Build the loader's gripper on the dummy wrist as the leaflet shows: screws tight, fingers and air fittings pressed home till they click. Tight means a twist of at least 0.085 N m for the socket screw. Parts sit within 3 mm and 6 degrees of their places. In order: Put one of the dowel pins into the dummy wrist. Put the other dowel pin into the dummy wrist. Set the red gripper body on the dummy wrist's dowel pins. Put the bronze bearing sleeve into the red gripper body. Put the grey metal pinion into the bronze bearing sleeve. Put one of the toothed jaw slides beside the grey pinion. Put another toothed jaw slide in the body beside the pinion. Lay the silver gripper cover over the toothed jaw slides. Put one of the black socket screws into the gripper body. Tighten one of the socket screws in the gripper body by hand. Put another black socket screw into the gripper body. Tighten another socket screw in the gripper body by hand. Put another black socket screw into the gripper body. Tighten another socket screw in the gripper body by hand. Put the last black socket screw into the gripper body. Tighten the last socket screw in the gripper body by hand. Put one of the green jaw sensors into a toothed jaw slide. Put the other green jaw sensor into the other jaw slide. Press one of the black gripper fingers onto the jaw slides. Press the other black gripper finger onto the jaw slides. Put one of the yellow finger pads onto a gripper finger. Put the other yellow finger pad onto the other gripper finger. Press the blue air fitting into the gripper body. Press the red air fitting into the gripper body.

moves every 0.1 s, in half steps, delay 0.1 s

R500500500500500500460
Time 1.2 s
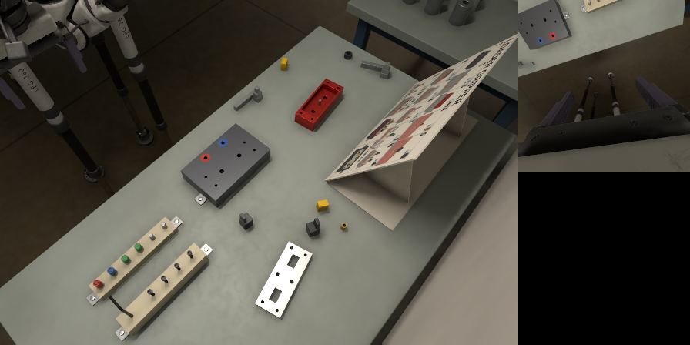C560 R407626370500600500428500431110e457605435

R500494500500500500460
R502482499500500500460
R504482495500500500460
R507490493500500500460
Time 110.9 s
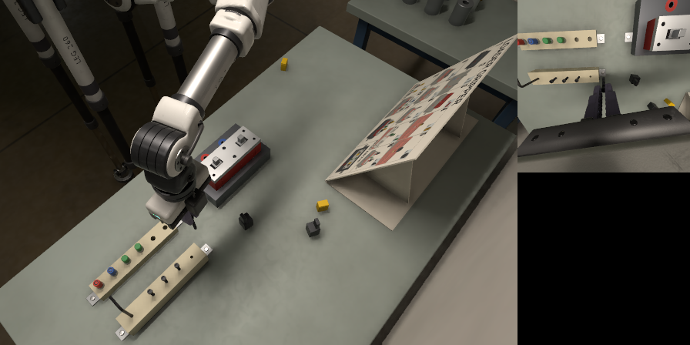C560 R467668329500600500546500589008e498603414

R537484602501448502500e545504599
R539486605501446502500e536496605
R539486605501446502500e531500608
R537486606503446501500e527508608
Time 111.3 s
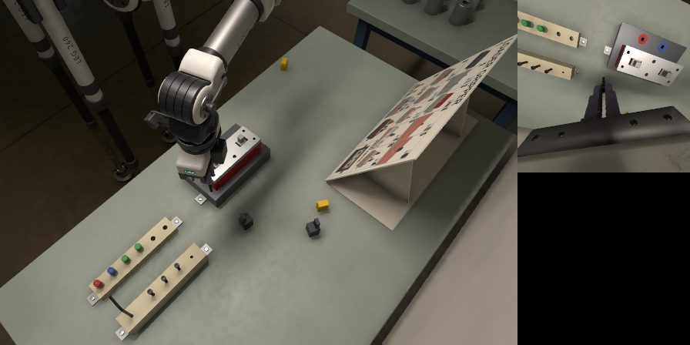C560 R475664350500600499511501599008e505603435

R537486606503446501500e519504611
R539484605502448499500e506488613
R538486603500448500500
R533488592501454502500e495498602
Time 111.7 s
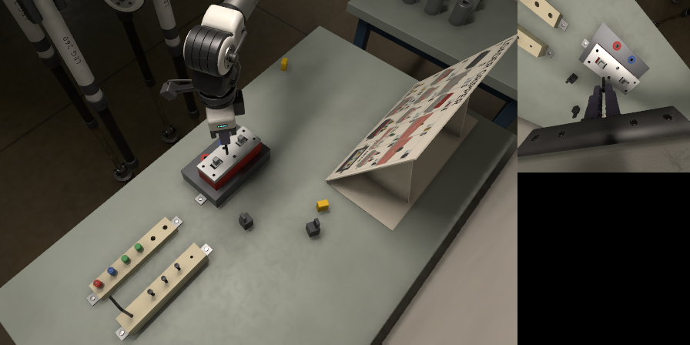C560 R481662368501600499479501598008e508603452

R529490578501460502500e499520585
R523494561501468502500e498526562
R518500545503476501500
R512510530502484499500
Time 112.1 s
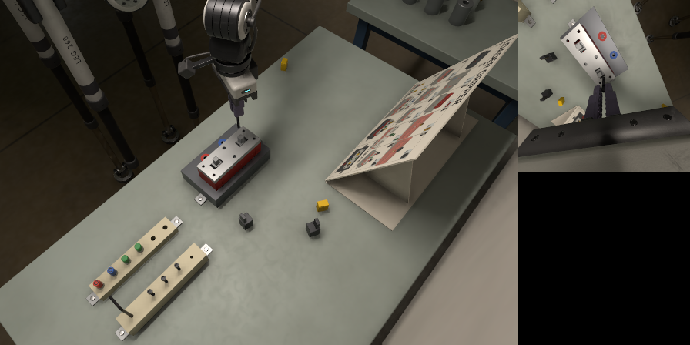C560 R487660383500600499454500589008e507605471

R507520519500490500500
R503526512
R501526506500498500500
R500518500
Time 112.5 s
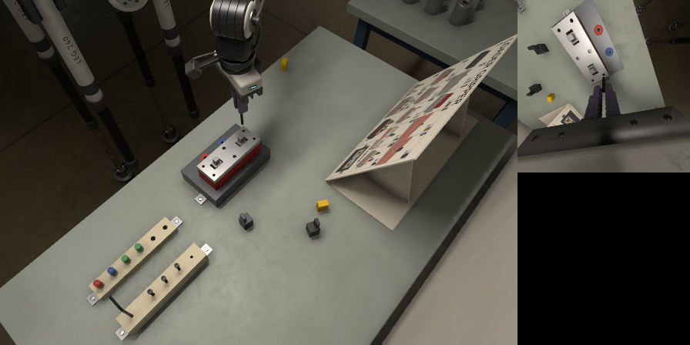C560 R488665387500600500448500586008e506607476

hold
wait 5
R500502500
R501506502502500499500
R501512502
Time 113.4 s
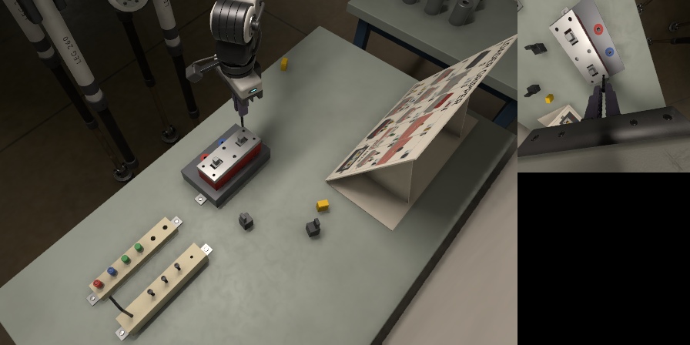C560 R488666387500600500448500586008e507607475

R503512501
R502512499
R500512500
R500512500
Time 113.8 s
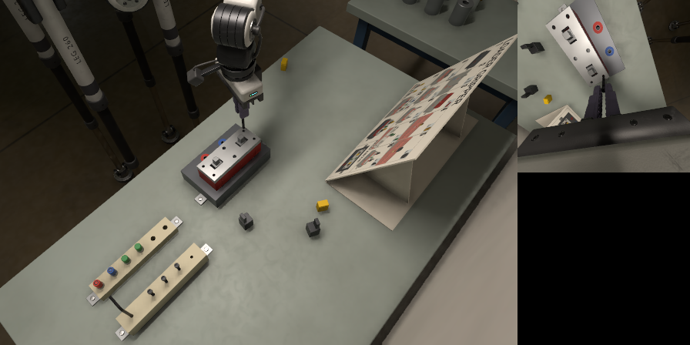C560 R489668387500600501448500586008e507608475

R500512500
R500512500
R500514500
R500512500
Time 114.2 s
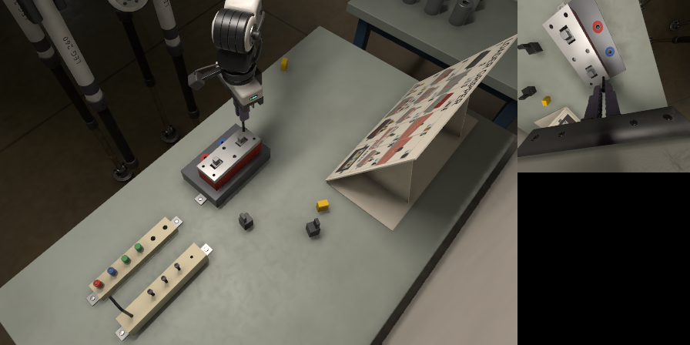C560 R489670387501600501448500586008e507609475

R500512500
R498512501
R500512500
R500512500
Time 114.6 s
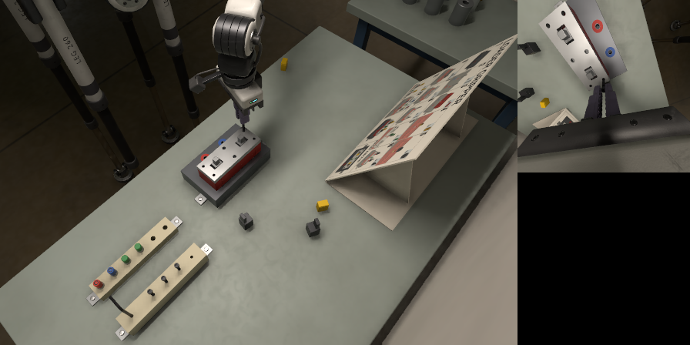C560 R489673387501600501448500586008e508610475

R500512500
R500512500
R500512500498500501500
R500512500
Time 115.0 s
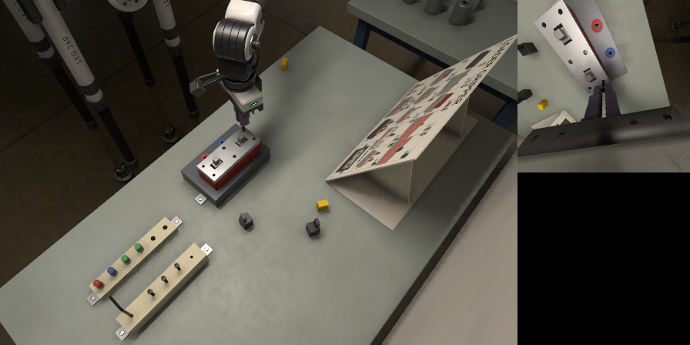C560 R489675387501600501448500586008e508611475

R500512500
R500512500
R500512500
R500512500
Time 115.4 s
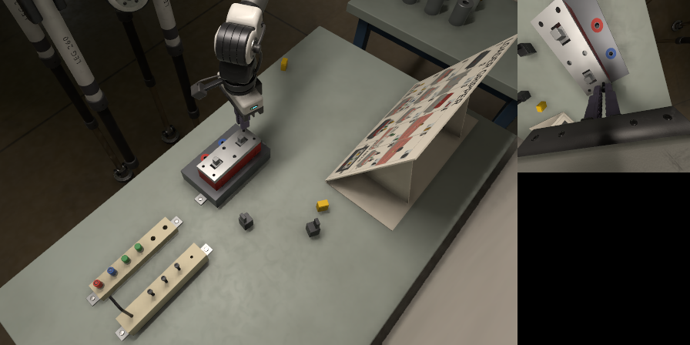C560 R489678387500600500448500586008e508612475

R500512500
R500514500
R500514500
R500512500
